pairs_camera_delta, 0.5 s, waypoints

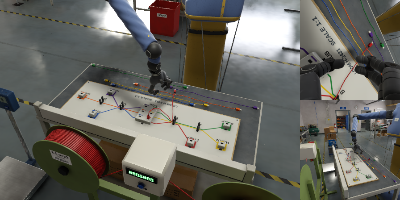R 71 -64 1725, 18 54 82, 83 -53 16, 27, tips 0 -26 158, 15 24 160, -15 24 160. Base. Camera 1184, 0 -76 -64

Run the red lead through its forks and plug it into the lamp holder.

position x=+93 y=-27 z=+121 rotation rx=+20.2 ry=+6.1 rz=+22.4 grip=+1 thumb thumb_x=+0 thumb_y=+0 thumb_z=+0 index index_x=+0 index_y=+0 index_z=+0 middle middle_x=+0 middle_y=+0 middle_z=+0 | base forward=+0 left=+0 turn_left=+0.0
